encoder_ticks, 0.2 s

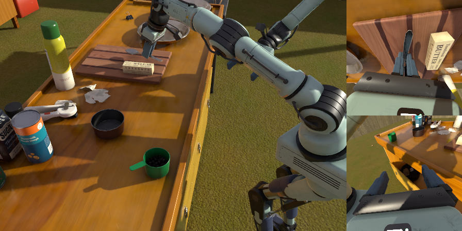R joints -16 26 9 124 80 43 34, 253 157 975, -10 94 -32, 99 10 0, 90. L joints 13 47 28 41 -52 72 28, 585 330 952, 29 17 -94, -41 91 3, 10. Torso joints 291. Camera -310 893 1531, 60 -47 -65, -61 -79 0
1869,2342,2153,3462,2961,2542,2439,90,2200,2585,2366,2511,1461,2867,2368,10,291

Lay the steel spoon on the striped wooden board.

1868,2342,2154,3462,2961,2541,2439,90,2201,2595,2359,2523,1452,2846,2368,7,291
